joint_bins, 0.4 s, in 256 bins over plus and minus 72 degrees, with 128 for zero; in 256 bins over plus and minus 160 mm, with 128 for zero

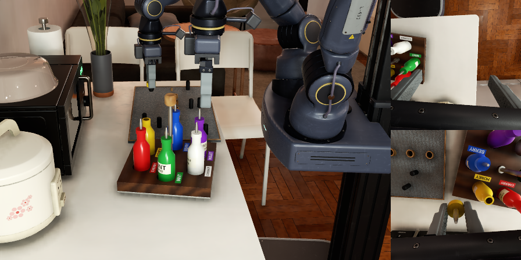R joints -31 46 -13 82 -11 61 13, 512 -34 966, 0 0 -100, -25 97 0, 26. L joints 0 -2 -16 99 -20 78 -12, 349 383 1110, 0 0 -100, 0 100 0, 110. Torso joints 529. Base. Camera 348 1308 1474, 2 -90 -44, -100 -3 2

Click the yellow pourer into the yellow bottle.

121 144 131 113 130 131 137 2 128 128 128 128 128 128 128 255 128 128 128 128
